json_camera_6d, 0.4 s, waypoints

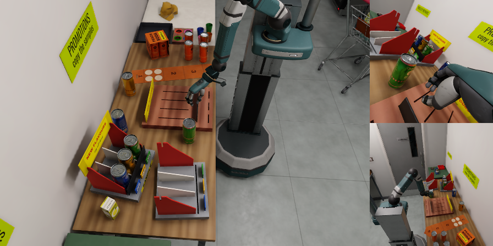R 51 -110 1438, -13 76 64, -90 18 -40, 20, tips 15 29 124, 24 65 126, 6 65 126. Base. Camera 2110, -1 -62 -78
{"arm": {"position": [0.051, -0.110, 1.438], "rotation": [0.415, 0.623, -0.663, -0.901, 0.179, -0.396], "gripper": 0.020, "thumb": [0.015, 0.029, 0.124], "index": [0.024, 0.065, 0.126], "middle": [0.006, 0.065, 0.126]}, "base": [0.000, 0.000, 0.000]}

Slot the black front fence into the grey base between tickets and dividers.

{"arm": {"position": [0.077, -0.156, 1.522], "rotation": [-0.011, 0.513, -0.858, -0.999, -0.048, -0.016], "gripper": 0.020, "thumb": [0.015, 0.029, 0.124], "index": [0.024, 0.065, 0.125], "middle": [0.006, 0.065, 0.126]}, "base": [0.000, 0.000, 0.000]}
